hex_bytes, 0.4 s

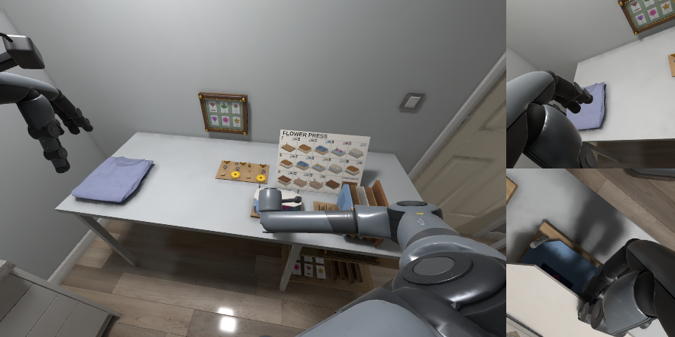R 101 666 486, 19 45 87, -5 89 -45, 0, tips 17 41 123, 24 55 125, 6 54 124, -14 43 57. L -317 196 272, 0 100 0, 37 0 -93, 96, tips 17 13 122, 29 -106 123, 6 -107 125, -18 -107 121. Base. Head -22 43. Camera 773, 0 69 73, 100 0 0

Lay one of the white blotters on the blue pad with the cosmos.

7F687085D8048027F5FFF800800800800800800800800800800800800800800800800800800000800800800800800800800800800800800800800800800800800
